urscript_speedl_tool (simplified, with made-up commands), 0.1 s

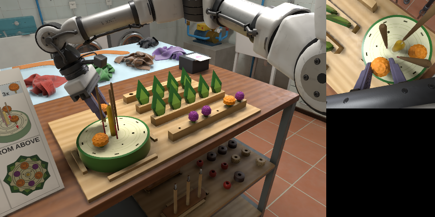R -181 321 563, 38 92 2, -2 3 -100, 38. Base. Camera 1273, -2 50 87, 100 3 0

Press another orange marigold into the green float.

speedl(in_tool([-0.013, 0.000, 0.029, -0.11, 0.02, -0.04]), a=5)
rq_move(255)
set_base([0.000, 0.000, 0.00])
